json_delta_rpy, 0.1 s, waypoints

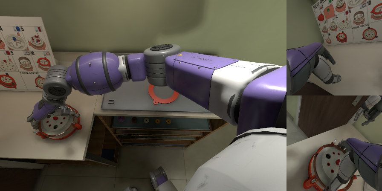R 446 168 35, 0 0 -100, 21 98 0, 96, tips 17 -26 115, 21 122 115, 4 121 116, -12 118 116. L 510 365 132, 0 0 -100, -98 -18 0, 22, tips 15 -21 124, 15 -72 125, 6 -43 74, -10 -40 66. Base. Head -29 60. Camera 131 -33 533, 44 -25 -86, -49 -87 0

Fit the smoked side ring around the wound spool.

{"right": {"position": {"x": 0.1, "y": -1.0, "z": -0.5}, "thumb": {"thumb_x": -0.9, "thumb_y": -3.6, "thumb_z": -3.2}, "index": {"index_x": 0.0, "index_y": 1.8, "index_z": -2.7}, "middle": {"middle_x": 0.0, "middle_y": 3.0, "middle_z": -3.8}, "ring": {"ring_x": -0.1, "ring_y": 2.4, "ring_z": -2.6}}, "left": {"position": {"x": -0.3, "y": -0.8, "z": 0.6}, "thumb": {"thumb_x": -0.1, "thumb_y": 0.0, "thumb_z": 0.0}, "index": {"index_x": -0.1, "index_y": 0.7, "index_z": 0.0}, "middle": {"middle_x": 0.0, "middle_y": -0.2, "middle_z": 0.3}, "ring": {"ring_x": 0.0, "ring_y": -0.1, "ring_z": -0.2}}, "base": {"forward": 0.0, "left": -0.4, "turn_left": 0.0}, "head": {"pan": -0.5, "tilt": -0.7}}
